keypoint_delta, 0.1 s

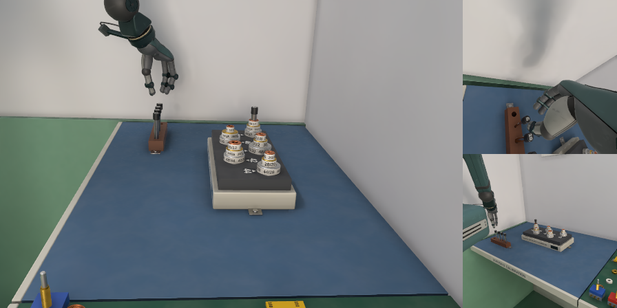R -178 227 1093, 0 100 0, 65 0 76, 25, tips 15 27 124, 23 67 125, 7 67 125. Camera 356, 2 34 94, 100 -5 0

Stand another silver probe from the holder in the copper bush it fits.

R500503501504499502498499495t500500500i500500500m500500500
